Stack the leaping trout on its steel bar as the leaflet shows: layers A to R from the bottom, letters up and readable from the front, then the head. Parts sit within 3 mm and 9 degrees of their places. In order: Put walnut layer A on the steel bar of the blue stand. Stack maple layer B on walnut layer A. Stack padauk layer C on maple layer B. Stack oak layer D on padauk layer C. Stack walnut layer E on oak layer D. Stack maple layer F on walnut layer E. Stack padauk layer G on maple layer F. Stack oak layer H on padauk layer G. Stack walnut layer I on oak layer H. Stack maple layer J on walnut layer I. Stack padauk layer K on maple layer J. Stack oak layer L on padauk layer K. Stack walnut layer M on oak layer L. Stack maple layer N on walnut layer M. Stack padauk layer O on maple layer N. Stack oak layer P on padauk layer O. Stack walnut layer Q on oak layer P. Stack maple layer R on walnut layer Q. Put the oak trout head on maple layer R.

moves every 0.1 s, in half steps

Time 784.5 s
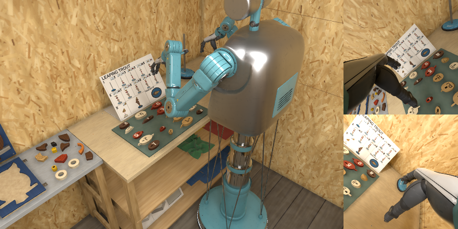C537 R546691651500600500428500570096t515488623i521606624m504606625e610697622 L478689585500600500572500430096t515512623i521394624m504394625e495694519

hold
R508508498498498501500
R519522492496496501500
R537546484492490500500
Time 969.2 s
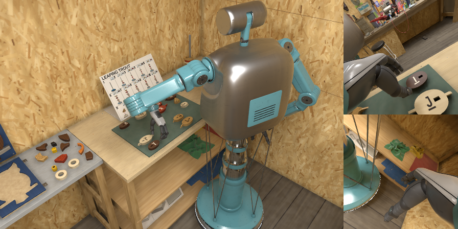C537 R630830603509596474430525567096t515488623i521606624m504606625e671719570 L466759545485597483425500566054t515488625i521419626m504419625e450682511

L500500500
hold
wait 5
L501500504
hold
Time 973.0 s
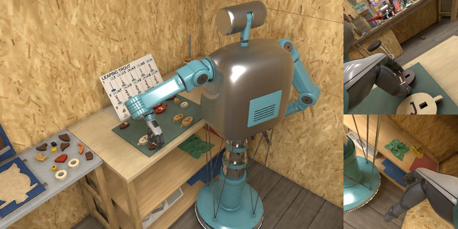C537 R630830603509596474430525567096t515488623i521606624m504606625e671719570 L461770539485597483426500567042t515484625i522426626m504426625e452684510

Lm500505500
L498500501t500497499i500502499m499500500
L498490501t500493499i499505499
L500476500t500491499i499505499m500501499
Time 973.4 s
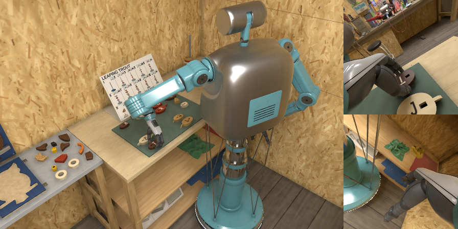C537 R630830603509596474430525567096t515488623i521606624m504606625e671719570 L461768539484597483426500567040t515482624i521427625m504427625e451684510

L500454500t500493499
L500440500
L500448500m500502500
L500464500
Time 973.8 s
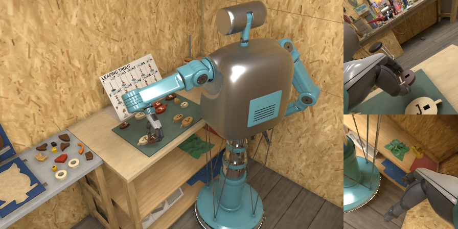C537 R630830603509596474430525567096t515488623i521606624m504606625e671719570 L461758539484597483426499567040t515482624i521427625m504427625e450675508

L500482500
hold
hold
L493490511500490500500
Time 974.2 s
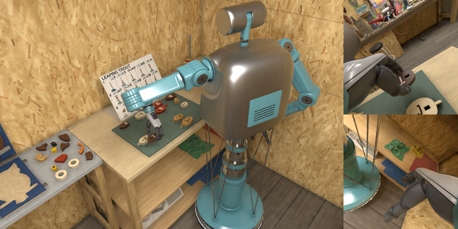C537 R630830603509596474430525567096t515488623i521606624m504606625e671719570 L461756539484597483425500566040t515482624i521427625m504427625e449674508

L485476526500476500500
L470458547500456500500
L459442565500438500500
L452430575500428500500
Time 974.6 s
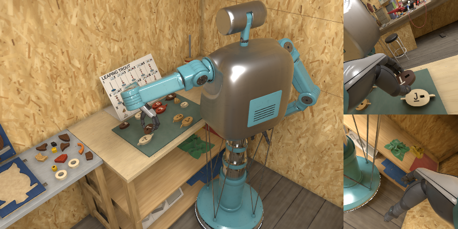C537 R630830603509596474430525567096t515488623i521606624m504606625e671719570 L454746550491597478406500535040t515482624i521427625m504427625e449673509

L451426578500426500500
L449426579500424500500
L449426579500424500500
L452428575500426500500
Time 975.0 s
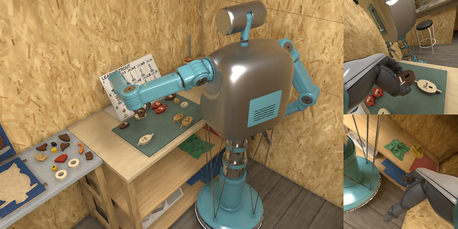C537 R630830603509596474430525567096t515488623i521606624m504606625e671719570 L444730567505597477402500480040t515482624i521427625m504427625e448675514

L456434568500432500500
L466452552501448502500
L479470534501468502500
L490486516501486502500t500495499
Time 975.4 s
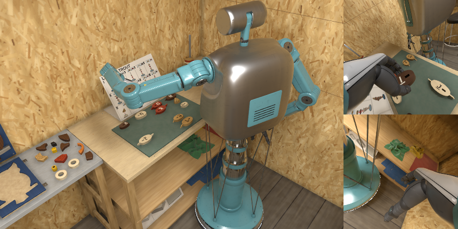C537 R630830603509596474430525567096t515488623i521606624m504606625e671719570 L439721577512597480414500449040t515482624i521427625m504427625e447676518

Lt499496500i500504500
hold
L500500500500500500500t500495499
Lt501495499i500503499
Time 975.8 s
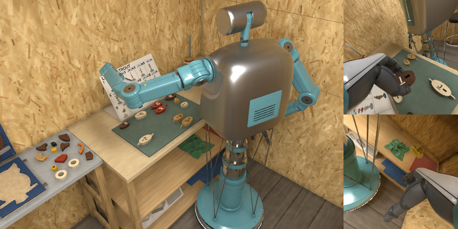C537 R630830603509596474430525567096t515488623i521606624m504606625e671719570 L438720577512597480414500448040t514483624i521428626m504427625e447675518

B500499499
Lt501495500 B501498493
B503497482
Lt501494500 B504495470
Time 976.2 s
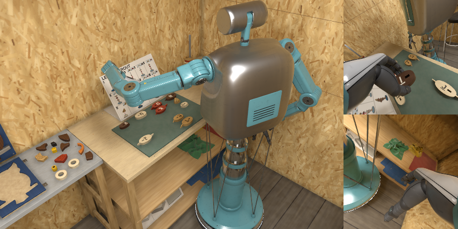C537 R633829602508596473433525570096t515488623i521606624m504606625e672719568 L440720584511597480412500452040t515483624i521428625m504427625e446675522

Lt500495500 B506493458
B507491448
B508489439
Li500503500 B508488433
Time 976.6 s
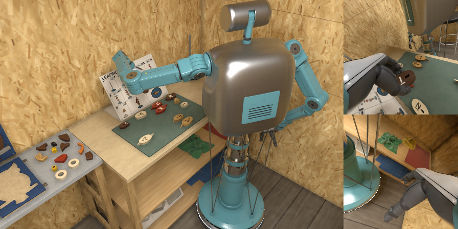C537 R642829598504596472443525579096t515488623i521606624m504606625e676719558 L448720607508597478406500465040t515483625i521428625m504427625e446676547

B509488429
B509487426
B510487426
B509488428
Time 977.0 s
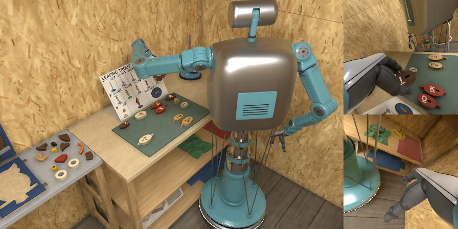C537 R655829588497596472462525589096t515488623i521606624m504606625e679719541 L468720641503597477401500487040t514483625i521427625m504427625e452676583

B508489433
B508489440
B507491448
B506493457
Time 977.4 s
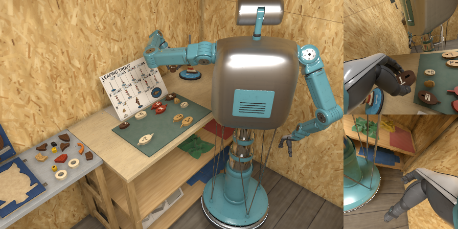C537 R664830577492596473482525595096t515488623i521606624m504606625e679719527 L493720667498597476400500508040t514483625i521427625m504427625e464676611

B504495469
B502497481
hold
hold
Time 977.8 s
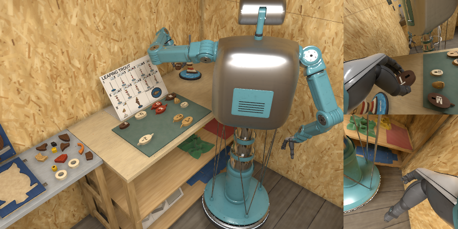C537 R666830574491596474486525596096t515488623i521606624m504606625e678719522 L499720672497597477401500512040t514483625i521427626m504427625e469676621

hold
hold
hold
L502488514500488500500
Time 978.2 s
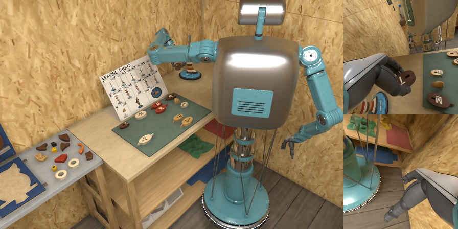C537 R666830574491596474486525596096t515488623i521606624m504606625e677719523 L499720672497597477401500512040t514483625i521427625m504427625e469676620

L504474532500474500500
L508454558500454500500
L512438580500438500500
L514426592500426500500t501495499
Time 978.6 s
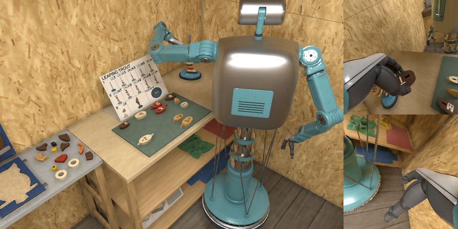C537 R666830574491596474486525596096t515488623i521606624m504606625e677719523 L501709686506597477403500474040t514483625i521427626m504427625e471675624

L514422598502422499500t502494499i500504499m500502499
L514420600503420501500t502492499i500505499m500503499
L514422600501420502500t501492499
L514428598502424499500t500492499
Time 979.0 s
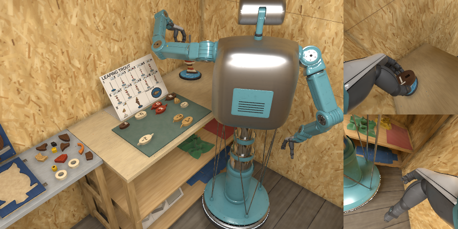C537 R666830574491596474486525596096t515488623i521606624m504606625e677719523 L504695705516597482428499430039t516482624i521428625m504428625e475673632

L516436598502430499500i500505499
L515458596503442501500
L514478594503456501500
L515494590503468501500
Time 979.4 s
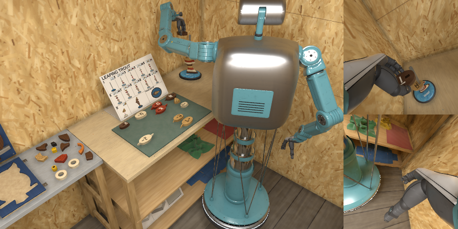C537 R666830574491596474486525596096t515488623i521606624m504606625e677719523 L508685727523597492466500406039t515482624i521428625m504428625e485669643

L513502584501476502500
L511506564501484502500
L508504539501490504500
L501502518503494503500
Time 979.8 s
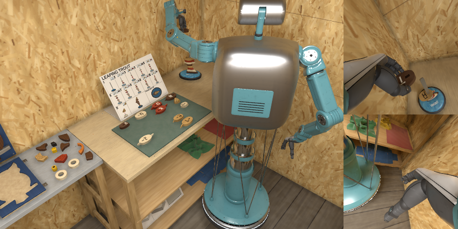C537 R666830574491596474486525596096t515488623i521606624m504606625e677719523 L510685739522597494477499403039t515482624i521428625m504428625e496664652

Lt500493499
Lt500494500i499504500
hold
Lt500494499
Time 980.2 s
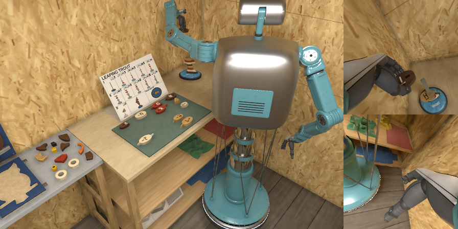C537 R666830574491596474486525596096t515488623i521606624m504606625e677719523 L510685740522597495478500403040t515483625i521428626m504428625e496664652

Li500504499
hold
hold
hold
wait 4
